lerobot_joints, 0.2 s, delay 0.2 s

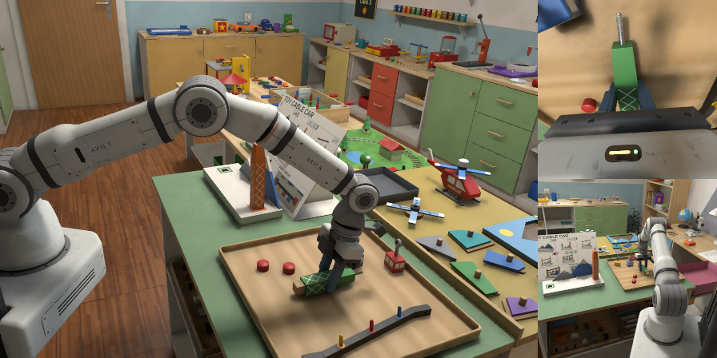R joints 74 62 64 -4 68 -15, 222 -618 28, -14 21 -97, -84 -54 0, 31. Torso joints 486. Base. Camera -596 -619 668, 89 15 -43, 19 -98 4
{"j1.pos": 73.9, "j2.pos": 61.7, "j3.pos": 64.4, "j4.pos": -4.4, "j5.pos": 67.8, "j6.pos": -14.6, "grip.pos": 29, "t1.pos": 486.2, "forward.pos": 0.0, "left.pos": 0.0, "turn_left.pos": 0.0}

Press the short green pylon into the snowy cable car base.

{"j1.pos": 70.9, "j2.pos": 49.4, "j3.pos": 79.4, "j4.pos": -3.7, "j5.pos": 64.5, "j6.pos": -11.8, "grip.pos": 0, "t1.pos": 486.3, "forward.pos": 0.0, "left.pos": 0.0, "turn_left.pos": 0.0}
